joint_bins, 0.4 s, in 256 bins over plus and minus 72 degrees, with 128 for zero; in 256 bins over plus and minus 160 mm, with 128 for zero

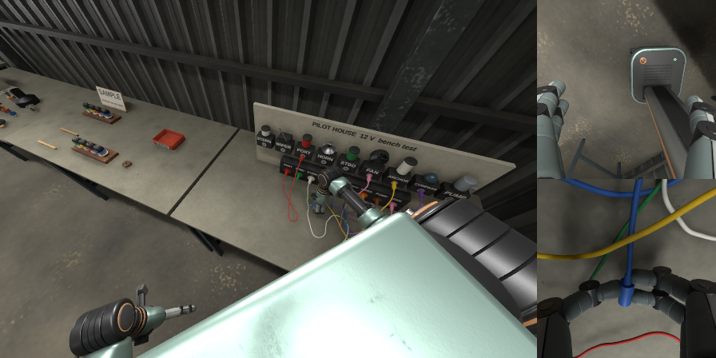R joints -6 31 91 32 -85 -153, 385 -413 32, 1 1 -100, -90 44 0, 6, tips 0 -13 128, 12 10 130, -12 11 130. L joints -33 7 139 7 -105 91, 232 247 131, 0 -1 -100, -9 -100 1, 126, tips 0 75 145, 12 -74 147, -12 -74 147. Torso joints 906. Base. Head -26 53. Camera 118 -33 799, 54 -26 -80, -44 -90 0

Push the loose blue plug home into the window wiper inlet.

126 136 139 135 121 135 0 128 128 128 128 128 128 128 128 128 128 128 128 128 128 128 255 128 128 128 128 128 128 128 128 128 128 128 128 128 128 128
